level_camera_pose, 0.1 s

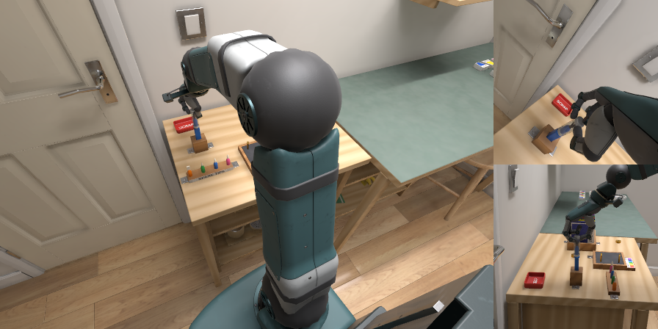R -166 460 607, 0 100 0, -43 0 90, 0, tips 9 36 106, 26 56 108, 6 44 71. Camera 1424, 0 75 66, 100 0 0
R459615402500600500457500590000t500500500i500500500m500500500

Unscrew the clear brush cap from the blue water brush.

R459615402500600500457500590004t496497500i505505500m500500499
